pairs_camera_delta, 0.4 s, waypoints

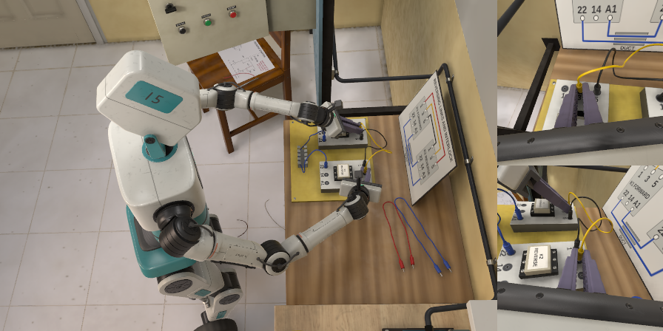R 406 21 1876, 29 -42 86, 95 18 -24, 10. L 404 -136 1986, 78 18 61, 23 81 -53, 11. Base. Camera 1708, -11 -53 -84

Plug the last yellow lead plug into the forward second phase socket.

R: position x=+2 y=+15 z=+17 rotation rx=+0.0 ry=-0.4 rz=+0.0 grip=-10 | L: position x=+0 y=+0 z=+0 rotation rx=-0.5 ry=-1.6 rz=+0.9 grip=-10 | base forward=+0 left=+0 turn_left=+0.0
